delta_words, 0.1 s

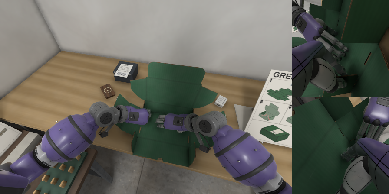R 115 559 297, 7 92 38, -97 -2 23, 96, tips 14 -12 123, 20 104 125, 4 106 125, -12 106 122. L -14 528 341, 17 73 66, -97 0 24, 0, tips 13 -38 124, 23 -50 125, 3 -50 125, -12 -49 122. Base. Camera 573, 0 76 65, 100 0 0

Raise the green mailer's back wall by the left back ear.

R right 3 down 10 tipaway 0 close 9t510508502i500497501m500500499r500500500 L left 2 down 8 away 1 tipnear 1t508471487i496516492m501507496r500505497 B500500500
